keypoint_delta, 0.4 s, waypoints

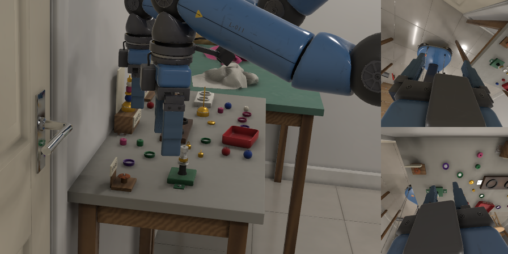R -92 417 1395, 1 100 0, -7 1 100, 41. L -14 342 954, 0 100 0, -15 0 99, 94. Base. Camera 581, 2 32 95, 100 -7 0

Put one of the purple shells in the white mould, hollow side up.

R488501506498501502499500502 L501500500
